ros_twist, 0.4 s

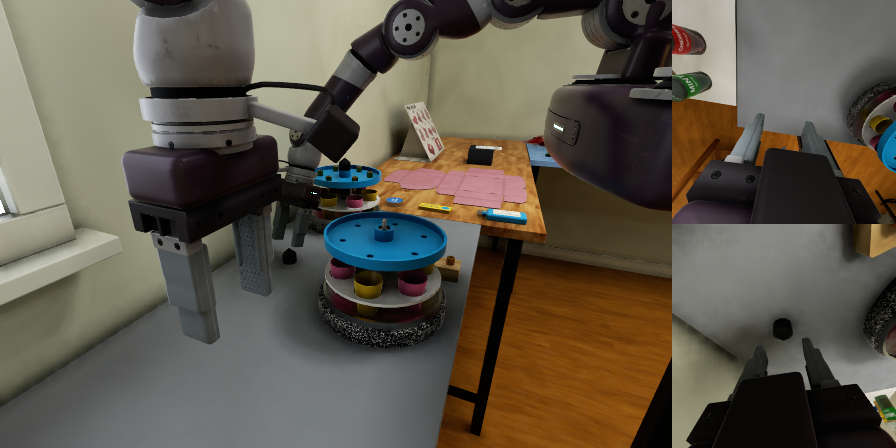R 593 -63 58, 9 33 -94, -96 27 0, 51. L 383 340 212, 0 0 -100, -1 -100 0, 55. Base. Camera 209 515 370, 39 -84 -38, -91 -42 -1

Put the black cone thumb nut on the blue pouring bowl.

right_twist: {linear: {x: 0.000, y: 0.003, z: -0.069}, angular: {x: 0.00, y: 0.01, z: 0.00}}
right_gripper: {position: 0.043}
left_twist: {linear: {x: 0.000, y: 0.000, z: 0.000}, angular: {x: 0.00, y: 0.00, z: 0.00}}
left_gripper: {position: 0.055}
cmd_vel: {linear: {x: 0.000, y: 0.000}, angular: {z: 0.000}}
